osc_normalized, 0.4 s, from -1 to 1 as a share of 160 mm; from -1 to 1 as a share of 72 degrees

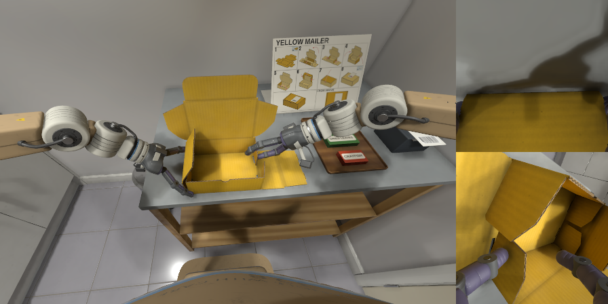R 417 -115 884, 9 78 -62, -29 62 73, 52, tips 0 -34 146, 0 35 147. L 402 86 836, 1 -71 -71, 100 2 0, 126, tips 0 82 142, 0 -76 143. Base. Head -5 52. Camera 102 -6 1304, 62 -5 -79, -8 -100 0

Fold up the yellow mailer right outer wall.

[-0.047, -0.382, 0.054, 0.029, 0.072, -0.095, 0.16, 0.000, 0.000, 0.000, 0.000, 0.000, 0.000, 0.002, 0.000, -0.001, 0.000, 0.000, 0.000, -1.00, 0.000, 0.000, 0.000, 0.000, 0.000, 0.000, 0.000, 0.000, 0.000, 0.000, 0.000]
